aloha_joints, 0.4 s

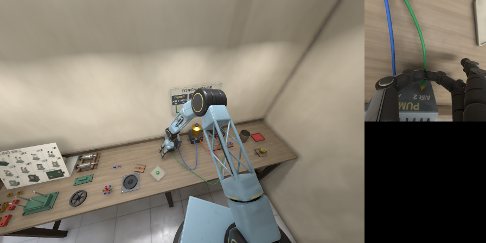R joints -29 61 17 96 -23 24 -70, 564 481 843, -4 10 -99, -61 78 10, 0, tips 0 -12 159, 30 94 177, 0 9 161, -30 95 176. Torso joints 660. Base. Head 15 45. Camera 18 225 1814, 68 19 -71, 27 -96 0
[-0.499, 1.065, 0.302, 1.671, -0.399, 0.422, -1.224, 0.00, 0.000, -0.012, 0.159, 0.030, 0.094, 0.177, 0.000, 0.009, 0.161, -0.030, 0.095, 0.176, 0.660, 0.000, 0.000, 0.000, 0.268, 0.784]

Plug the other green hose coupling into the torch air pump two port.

[-0.498, 1.067, 0.304, 1.661, -0.399, 0.427, -1.226, 0.00, 0.000, 0.002, 0.150, 0.030, 0.095, 0.176, 0.000, -0.012, 0.147, -0.030, 0.095, 0.176, 0.660, 0.000, 0.000, 0.000, 0.268, 0.785]
